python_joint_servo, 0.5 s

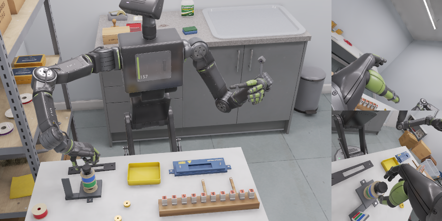R joints 105 53 -123 68 -37 85 70, 469 -345 999, -1 0 -100, -38 92 0, 50, tips 15 14 124, 24 79 125, 6 80 125, -10 40 66, -22 39 60. L joints 11 24 36 118 100 -63 39, 432 292 1227, 24 -97 9, -92 -26 -29, 96, tips 15 12 123, 21 -106 124, 4 -106 125, -13 -107 122, -28 -104 102. Torso joints 471. Base. Camera 1606 -220 2023, -80 14 -58, 19 98 -3
right.servo_j([1.830, 0.929, -2.152, 1.184, -0.652, 1.484, 1.230])
right.gripper.move(0.050)
right.move_thumb(0.015, 0.014, 0.124)
right.move_index(0.024, 0.079, 0.125)
right.move_middle(0.006, 0.080, 0.125)
right.move_ring(-0.010, 0.040, 0.066)
right.move_little(-0.022, 0.039, 0.060)
left.servo_j([0.195, 0.420, 0.627, 2.061, 1.740, -1.103, 0.675])
left.gripper.move(0.096)
left.move_thumb(0.015, 0.012, 0.123)
left.move_index(0.021, -0.106, 0.124)
left.move_middle(0.004, -0.106, 0.125)
left.move_ring(-0.013, -0.107, 0.122)
left.move_little(-0.028, -0.104, 0.102)
torso.move(0.471)
base.move(0.000, 0.000, 0.000)

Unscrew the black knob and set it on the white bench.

right.servo_j([1.906, 1.236, -2.155, 1.603, -0.908, 0.889, 2.112])
right.gripper.move(0.051)
right.move_thumb(0.015, 0.015, 0.124)
right.move_index(0.024, 0.080, 0.126)
right.move_ring(-0.011, 0.040, 0.066)
right.move_little(-0.021, 0.039, 0.059)
left.servo_j([0.195, 0.419, 0.625, 2.059, 1.739, -1.103, 0.673])
